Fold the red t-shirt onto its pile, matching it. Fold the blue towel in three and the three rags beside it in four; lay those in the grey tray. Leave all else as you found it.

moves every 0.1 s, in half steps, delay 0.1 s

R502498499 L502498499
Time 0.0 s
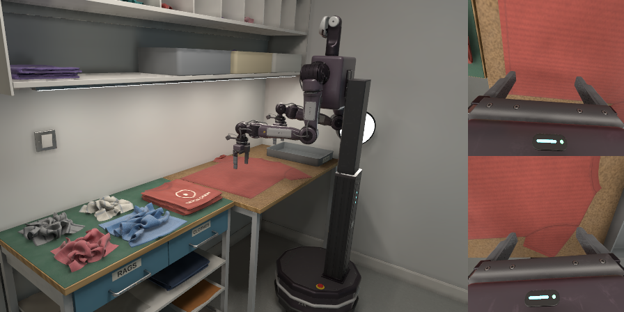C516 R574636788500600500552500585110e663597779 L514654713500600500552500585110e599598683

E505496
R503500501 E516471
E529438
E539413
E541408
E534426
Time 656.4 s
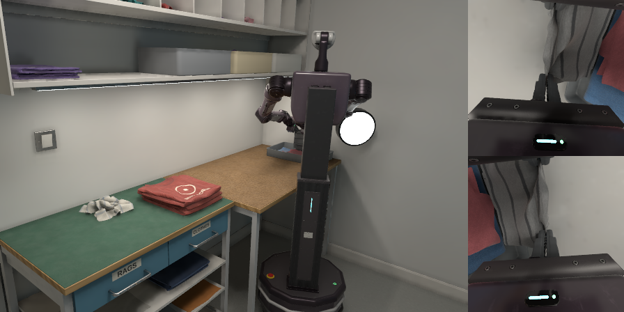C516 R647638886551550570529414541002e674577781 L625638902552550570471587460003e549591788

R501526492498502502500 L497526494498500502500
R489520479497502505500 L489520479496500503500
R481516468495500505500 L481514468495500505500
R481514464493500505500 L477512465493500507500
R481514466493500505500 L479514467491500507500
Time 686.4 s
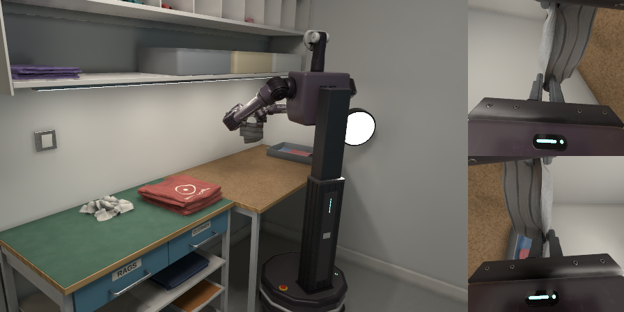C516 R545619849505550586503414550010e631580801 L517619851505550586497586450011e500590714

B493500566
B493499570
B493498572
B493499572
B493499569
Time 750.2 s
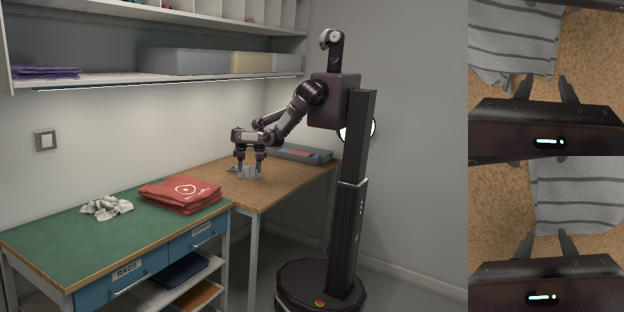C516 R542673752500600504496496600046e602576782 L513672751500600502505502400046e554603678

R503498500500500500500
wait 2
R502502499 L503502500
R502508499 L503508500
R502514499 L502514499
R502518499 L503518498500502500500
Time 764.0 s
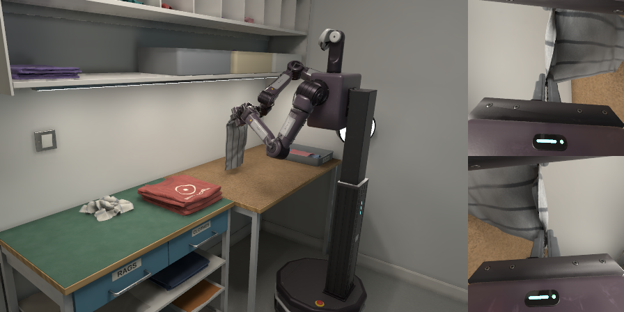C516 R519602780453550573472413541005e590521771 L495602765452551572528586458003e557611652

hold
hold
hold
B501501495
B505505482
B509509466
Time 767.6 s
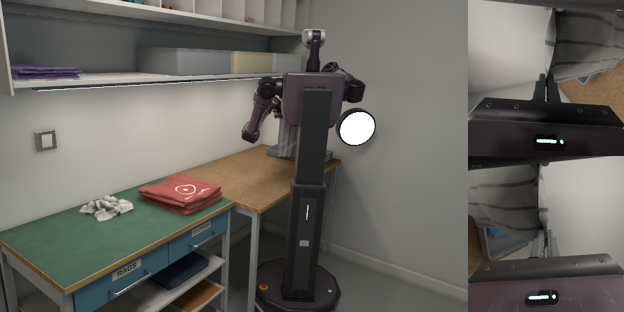C516 R612602835534549580518413546005e644521770 L586602846533550580481586453003e527611732

hold
hold
hold
hold
hold
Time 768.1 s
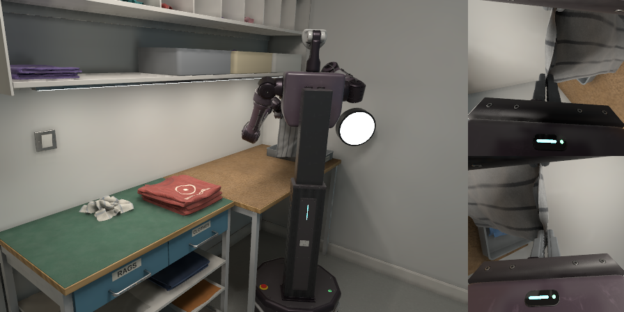C516 R612602835534549580518413546005e644521770 L586602846533550580481586453003e527611732

hold
hold
hold
hold
hold
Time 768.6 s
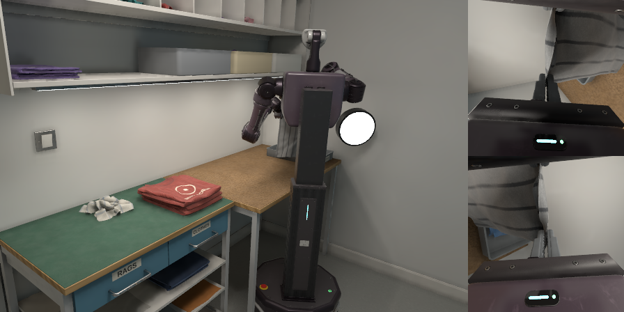C516 R612602835534549580518413546005e644521770 L586602846533550580481586453003e527611732

hold
hold
hold
hold
hold
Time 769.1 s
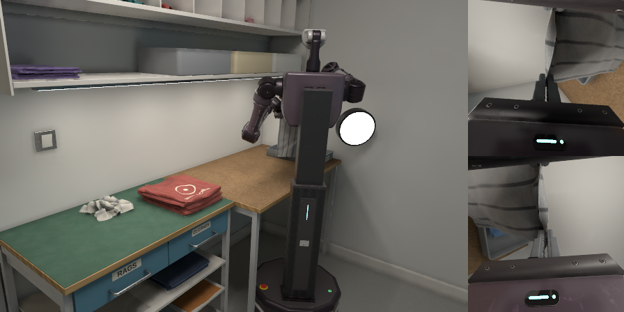C516 R612602835534549580518413546005e644521770 L586602846533550580481586453003e527611732

hold
hold
hold
R502504498 L502504498
R502512498500502500500e486504499 L504512500500502500500
R504520496500504502500e476500495 L504520502500504500500
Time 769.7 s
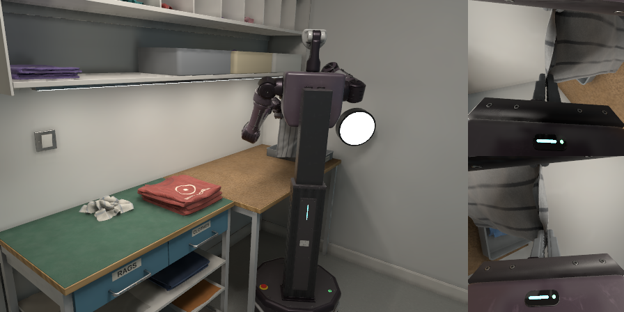C516 R612603835535549580518413546005e644521770 L586603846534550580481586453003e527611732

R504526496500506502500e478512499 L504524504502506500500
R506528500500506502500e484522503 L506528506502506500500
R510528506500508502500 L510528510500506500500
R514524509500508500500 L515524517500506502500
R517520513500506500500 L519518521502508502500
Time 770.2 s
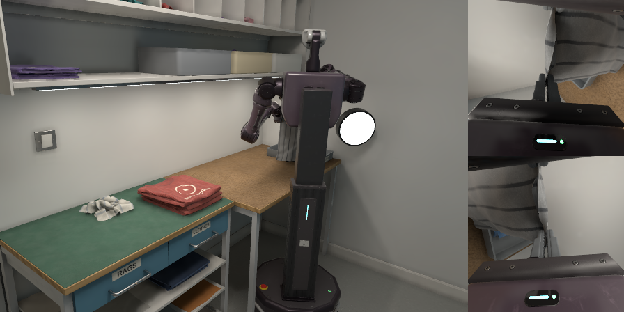C516 R613610836539550578522413545005e639525770 L588610849538550578479587455003e526611732

R519520515500506500500e508528508 L521518523500508500500
R521518517500508500500 L521518521500506500500
R519518517500508500500 L519516521500506500500
R517518515502506502500 L519518521500506500500
R517520515502506500500 L519518521502506500500
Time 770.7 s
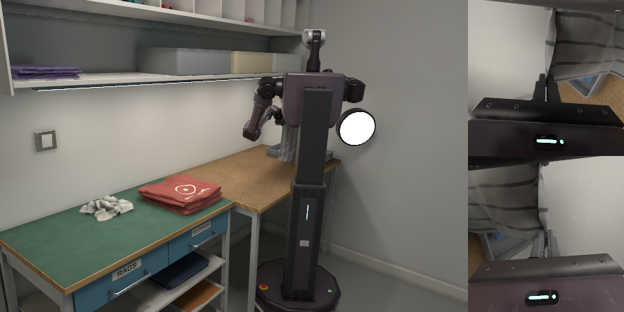C516 R618616842544550575525413543005e639531772 L593616856543550575476587456003e528609737

R519520515500506500500 L519520521502506502500
R517520515e506528506 L519522521500504502500
R519522515500504502500e516536507 L519522519500504500500
R519522515500506500500e514544505 L519520519500504500500
R519522515500504500500e514540503 L519520519500504500500e519490525
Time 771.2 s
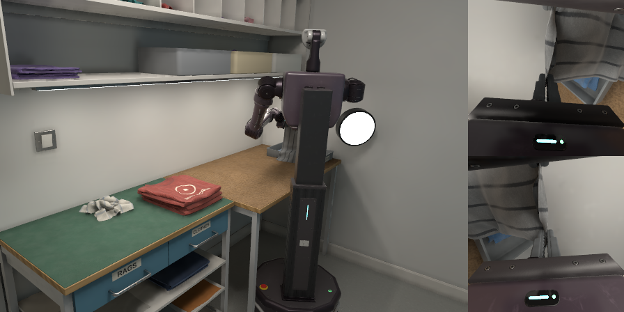C516 R622622847547550573527413542005e640538773 L598622862547550573473587458003e532607742

R519522515502504500500e514538503 L519522519500504500500e521496525
R517522515500504500500e512538504 L519522519500504500500
R519518515500504500500e514532503 L519518519
R521520515e516532501 L519522517500502502500
R521522517e516528501 L519520517
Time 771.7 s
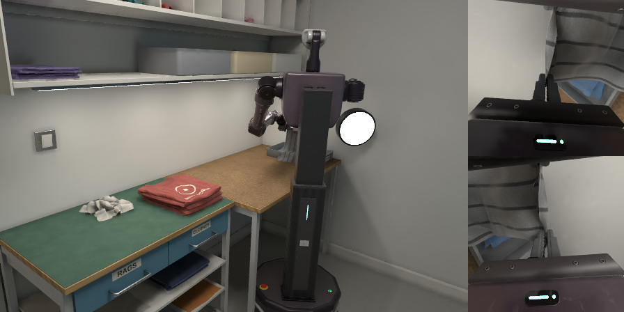C516 R627629852550550571528413541005e644548773 L604629868549550571472587459003e537604748

R521520517502502502500e512526500 L519518519
R519518513 L517518515500502500500
R514514511 L513514514
R510508508500500500500e504516498 L508510508
R506504504e504516498 L506506504
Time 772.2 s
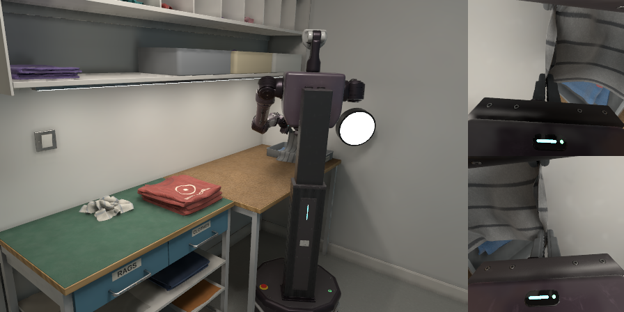C516 R631634857550549571529413540005e647554773 L608634873550550571471587459003e542601753

R504502500e502512498 L502502500
Re498506498
hold
R502498496
hold
R502498496500502500500
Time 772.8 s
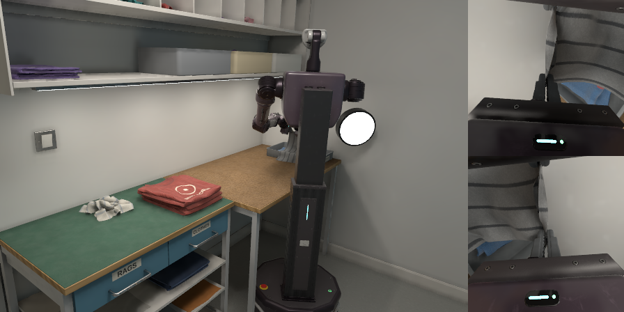C516 R632635858550550571529413541005e648556773 L609635874550550571471587459003e543600754

L500498498
hold
hold
B501499500
B506497500
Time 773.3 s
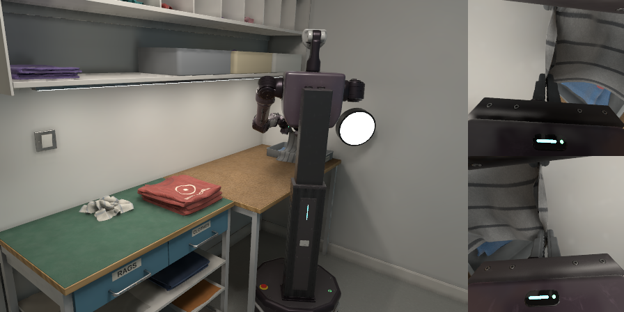C516 R632635858550550571529413540005e648556773 L609635874550550571471587459003e543600754

B515492500
B525486500
B532482500
B536480500
B536479500
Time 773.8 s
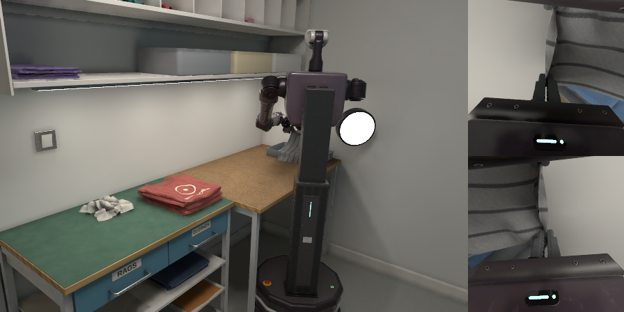C516 R638635869550550571529413541005e653556782 L616635886550550571471587459003e549599764

B533481500
B527485500
B518491500
B508496500
hold
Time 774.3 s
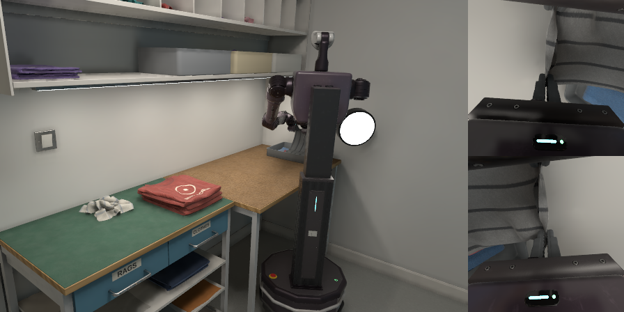C516 R648635884550550571529413541005e664556798 L625635900550550570471586459003e558600779

hold
hold
hold
hold
hold
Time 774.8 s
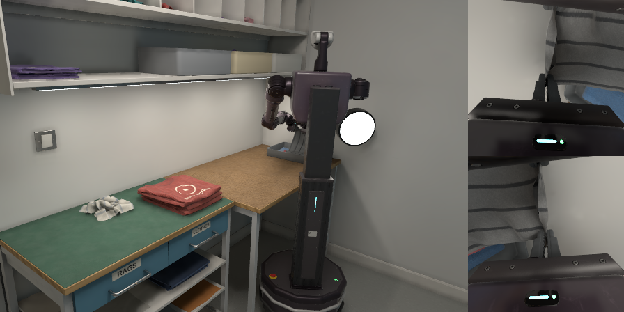C516 R647635883550550571529413540005e663556799 L624635899550550571471587459003e559600779

hold
hold
hold
hold
R502498498
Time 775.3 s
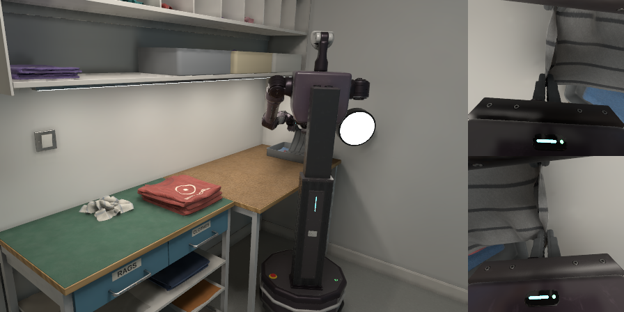C516 R648635883550550571529413540005e664556799 L625635900550550571471587459003e559600779

L502498498
hold
hold
R502498498 L504496500
R506498500 L506496504
R508498504 L510496510500502500500
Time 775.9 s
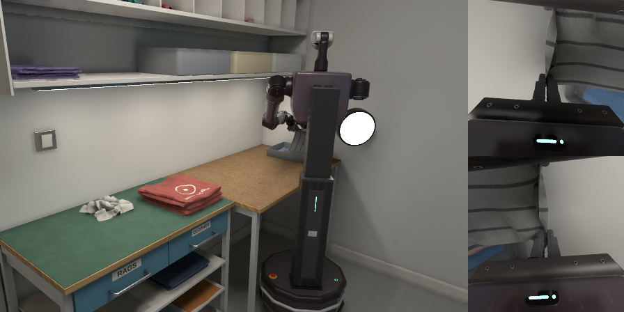C516 R648635884551550571529413540005e663556799 L625635900550550571471587459003e559599780

R510498508500502500500 L515496513
R510498508 L515494513
R508498504 L512496512
R508496502 L508496508502502500500
R506496500 L506496504
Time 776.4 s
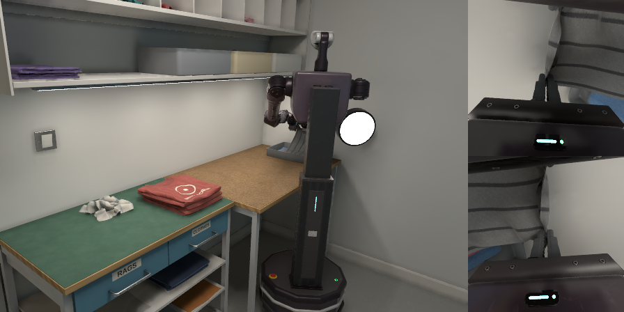C516 R650635886551550570529413540005e664556799 L628634904551550570471586459003e563595784

L502496502
hold
hold
R502498496500502500500
hold
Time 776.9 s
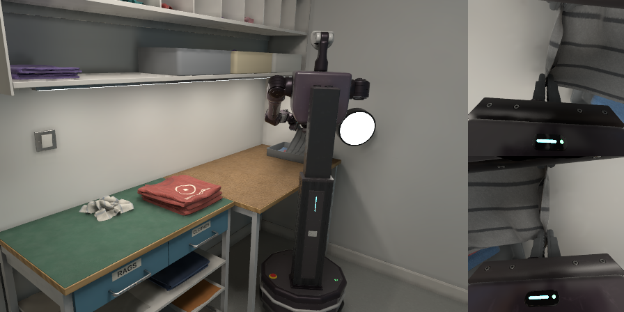C516 R650635886551550570529413540005e664556799 L629634905551550570471587460003e564594785

R502496496 L498494496
R502494496 L498488496
R502492496 L498482494
R502490494 L498480494
R502488494 L498480494
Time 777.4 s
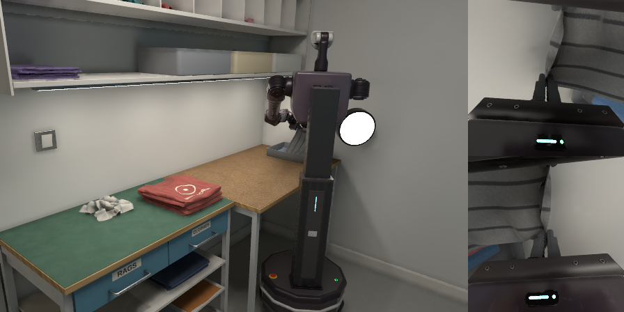C516 R650634887552550570529413540005e664556799 L629632905551550570471587460003e563594785

R502490494 L498478496
R502492494 L498482496
R502494496 L498486498
hold
hold
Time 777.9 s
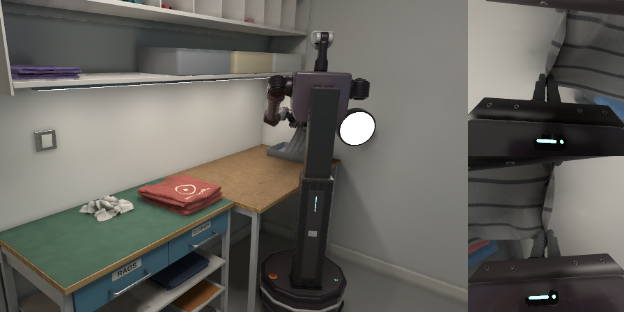C516 R650632886551550570529413540005e664555799 L629629904551550570470587460003e562595784

hold
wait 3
R502502496 L506488504
R500504496 L512482508
L508486506
hold
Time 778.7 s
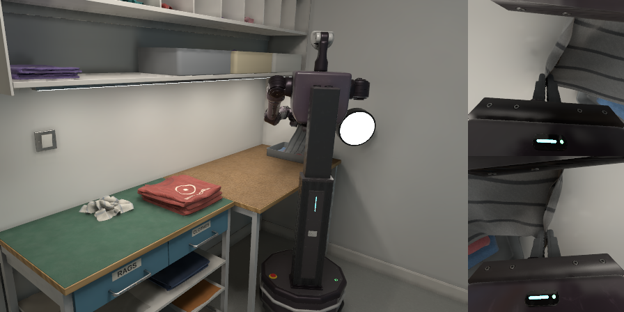C516 R650632886552550570529413540005e664555799 L630627905552550570470587460003e563594786

hold
R502500494 L500494498
hold
hold
hold
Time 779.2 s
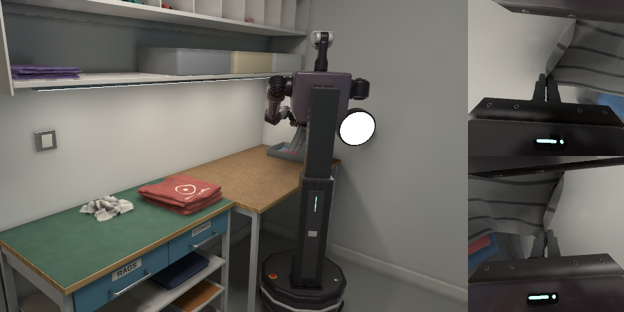C516 R650633886552550570529413540005e664555799 L630627905551550570470587460003e563593786

hold
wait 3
R504506498 L498502500
R506512500 L498512502
R508520504500498500500 L498522502500498500500
R508526506 L498528504
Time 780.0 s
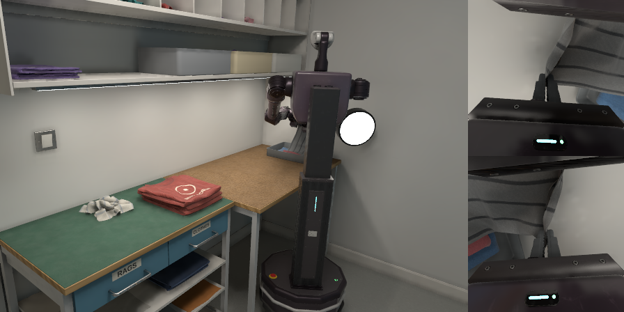C516 R650634887552550570529413540005e663556799 L630629906552550570470587460003e563593786

R510530508 L498536504
R510532510500498500500 L498540502500496502500
R510536508498496502500 L496542500
R510538508 L496540498498496502500
R508536506498496502500e498532490 L496534496498496502500
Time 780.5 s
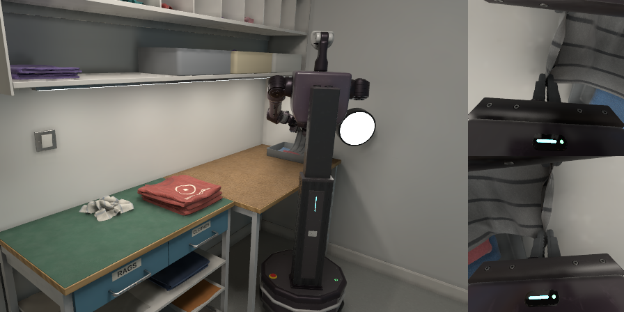C516 R652643890549550571529414541005e662561797 L630639907550551571471586459003e567591788

R506532504496496502500e502532490 L496528496498496502500
R506524502e500526490 L496520494498496502500
R506514500 L498512494
R506506496500500500500
hold
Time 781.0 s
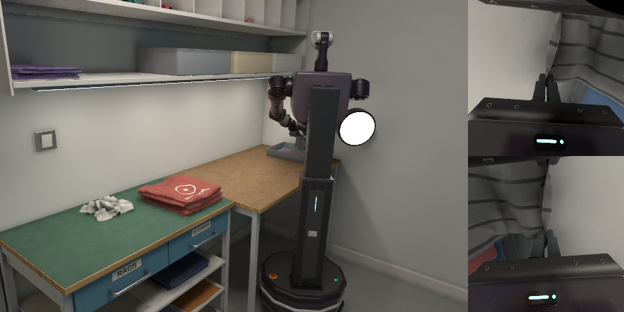C516 R653650893547552571529415544005e662568795 L629648907547553571471585456003e570589789

L496496494
R504498496
hold
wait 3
R500500488498500502500 L492498488498498502500
R495502482496500502500 L487500482496498504500
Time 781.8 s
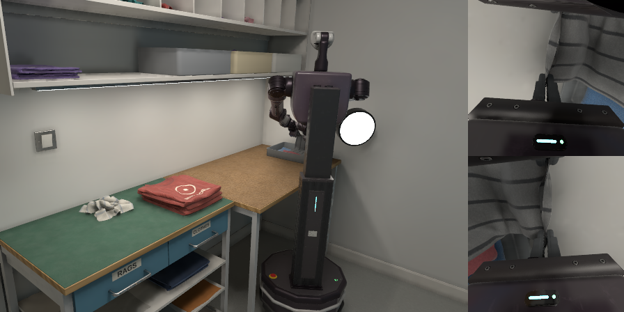C516 R653651892546553571529415544005e663568795 L629648907547553571471585456003e571588789

R489504476492500502500 L481504475494498504500
R485506471490500504500 L477506467492498504500
R481508467490498506500 L471508463490498506500
R479510465488498508500 L471510461488498508500
R481514465484500509500 L473516461484498509500
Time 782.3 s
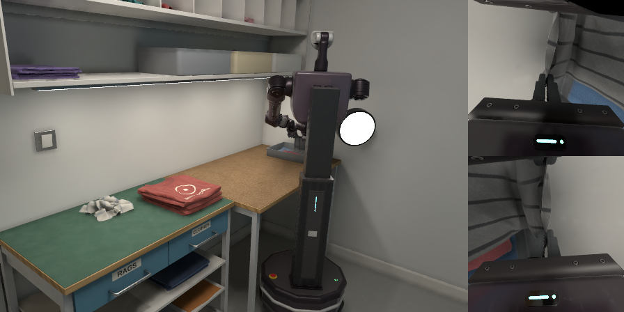C516 R648653886542560568532420551005e665566796 L624650900543560568467580449003e564596783

R483518465482500511500 L473522463482498511500
R481522465480498511500 L471524465480498513500
R483522469480498511500 L471524463480498513500
R485524471480500511500 L475524465480498511500
R489526474480500511500 L479526471480498511500
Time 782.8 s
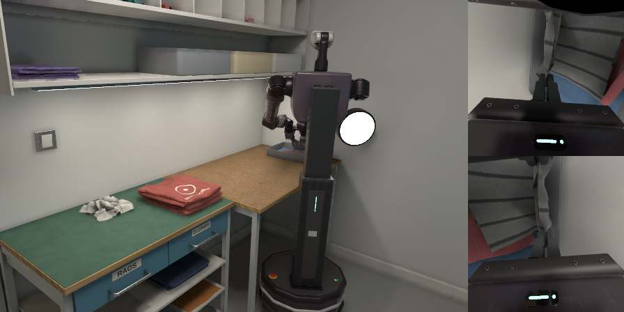C516 R642659878535574557539433563005e668566797 L617657891535574557461567437003e559599780

R491522476482500511500 L481524477482500511500
R495518480484500509500 L485518479484500511500
R499514484488500506500 L489512482488500508500
R502510488492502504500 L492508488492500506500
R504504492 L494502492
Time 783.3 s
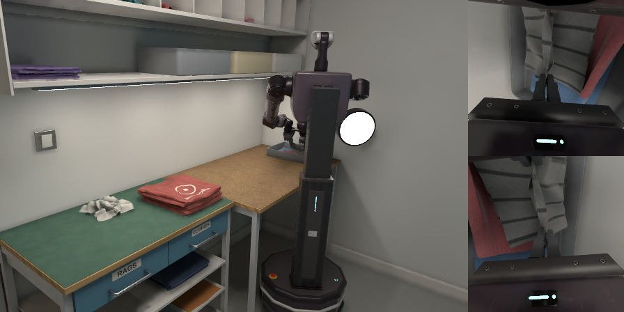C516 R639664874527584547544446572005e668567796 L613663886528584546456554428003e560598781

hold
hold
R506500496
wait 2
R506502496498500498500 L496502496
R504506494 L494506494
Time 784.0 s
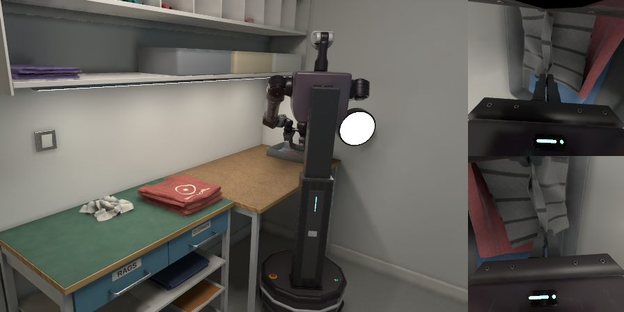C516 R638664874527584546544447572005e667568796 L613663886528585546456553428003e560598781

R504512492498500500500 L490512490498500502500
R502516492 L488514488e506500502
R504518490498502500500 L488518488496498502500e508500500
R504520490496502500500 L488520488e506498502
R506518492 L488518488498500502500
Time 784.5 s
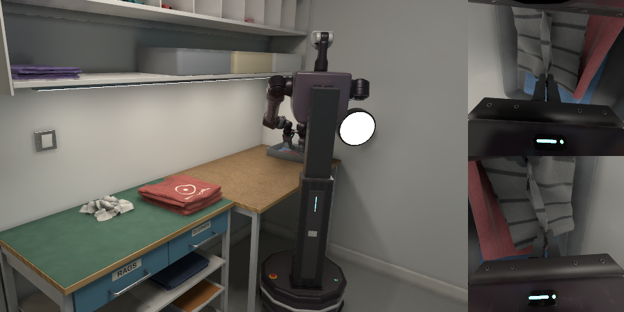C516 R637668873526585545544448573005e665570795 L611667884527586544456552427003e560599780

R506516490 L486516489
R506512490498500500500 L488510492498500502500
R508508494 L490506494
hold
L492500496500498502500
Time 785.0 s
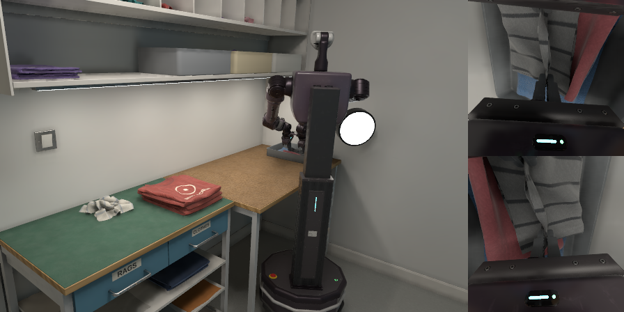C516 R636672872525587543545450574005e663572794 L610671882527586543455551426003e560600780

hold
hold
hold
R512496494500502498510 L492494498500500502510
R512492492500502498513 L492490496500500502515
R514490491 L490490496
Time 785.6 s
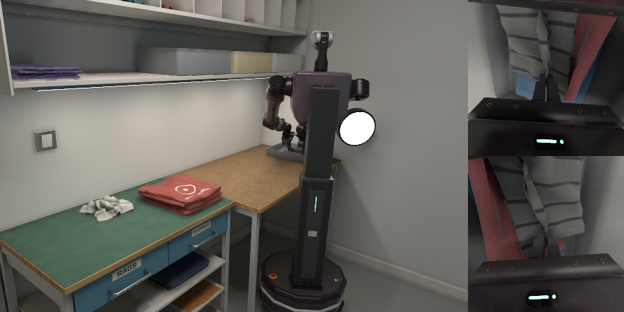C516 R636672872525587543545450574005e663572794 L610671882527586543455550426003e560600779

R514492491 L490490496
L498492494
hold
hold
hold
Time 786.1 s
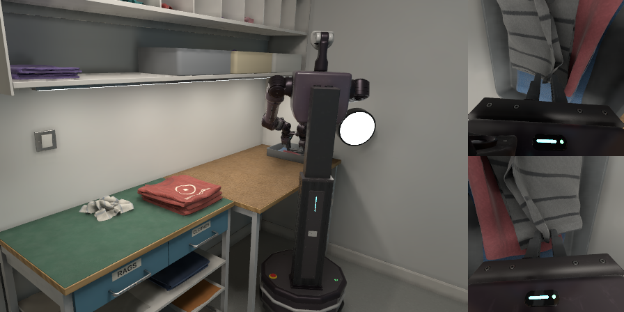C516 R638671871526587543545450574018e666571794 L608670882526587543455550426018e558600779

R498494492 L498494492
R493490486502500500503 L493490486
R491486480502500498500e500490502 L489488482502500498503
R487482474502500498504e498488504 L487484478504500498504
R483478473504500498500 L483480475504500498500
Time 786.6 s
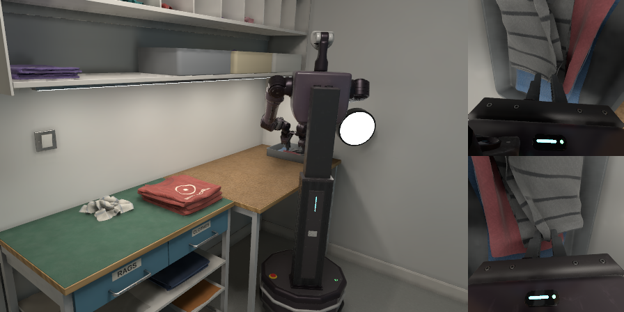C516 R636669869526586544545449574018e667570795 L607668880526586543455551427018e556602776

R485478471 L481478475504500498506
R487474474 L485474479500500500500
R491468478496502502503 L489470484496502502500
R491466478494502504500 L492466488494502504500
R493466478494502504500 L492466488494502504503
